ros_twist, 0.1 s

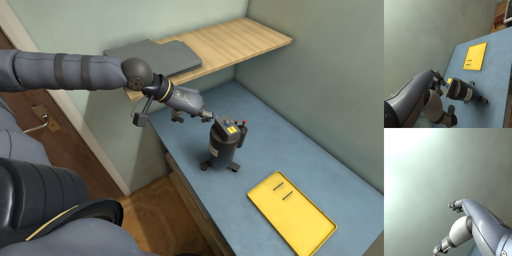R 427 -342 1634, 94 33 -6, 31 -93 -20, 96, tips 15 -12 123, 21 106 124, 4 106 125, -13 107 122, -28 104 102. L 441 232 1180, 27 2 -96, -43 90 -10, 33, tips 15 -14 109, 15 -81 110, 6 -43 74, -10 -41 66, -22 -39 59. Base. Head 31 50. Camera 115 40 1598, 55 33 -76, 51 -86 0

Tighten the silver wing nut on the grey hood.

right_twist: {linear: {x: 0.000, y: 0.000, z: 0.000}, angular: {x: 0.00, y: 0.00, z: 0.00}}
right_gripper: {position: 0.096}
right_thumb: {thumb_x: 0.000, thumb_y: 0.000, thumb_z: 0.000}
right_index: {index_x: 0.000, index_y: 0.000, index_z: 0.000}
right_middle: {middle_x: 0.000, middle_y: 0.000, middle_z: 0.000}
right_ring: {ring_x: 0.000, ring_y: 0.000, ring_z: 0.000}
right_little: {little_x: 0.000, little_y: 0.000, little_z: 0.000}
left_twist: {linear: {x: -0.008, y: 0.002, z: 0.000}, angular: {x: 0.00, y: 0.00, z: 0.00}}
left_gripper: {position: 0.034}
left_thumb: {thumb_x: 0.000, thumb_y: 0.000, thumb_z: 0.000}
left_index: {index_x: 0.000, index_y: 0.000, index_z: 0.000}
left_middle: {middle_x: 0.000, middle_y: 0.000, middle_z: 0.000}
left_ring: {ring_x: 0.000, ring_y: 0.000, ring_z: 0.000}
left_little: {little_x: 0.000, little_y: 0.000, little_z: 0.000}
cmd_vel: {linear: {x: 0.000, y: 0.000}, angular: {z: 0.00}}
head: {pan: 0.00, tilt: 0.00}
